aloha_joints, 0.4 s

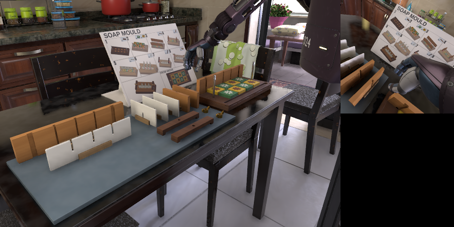R joints 41 111 -86 105 52 -7 74, 313 -525 899, 17 21 -96, 83 -56 2, 30, tips 13 18 105, 17 61 105, 4 61 106, -10 61 103, -23 63 92. Torso joints 672. Base. Camera 349 471 1166, 4 -91 -42, -100 -4 -1
[0.719, 1.941, -1.504, 1.840, 0.912, -0.114, 1.295, 0.37, 0.013, 0.018, 0.105, 0.017, 0.061, 0.105, 0.004, 0.061, 0.106, -0.010, 0.061, 0.103, -0.023, 0.063, 0.092, 0.672, 0.000, 0.000, 0.000]

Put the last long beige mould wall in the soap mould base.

[0.924, 1.770, -1.450, 1.974, 0.771, -0.514, 1.460, 0.38, 0.013, 0.018, 0.105, 0.017, 0.061, 0.105, 0.004, 0.061, 0.106, -0.010, 0.061, 0.103, -0.023, 0.063, 0.092, 0.672, 0.000, 0.000, 0.000]
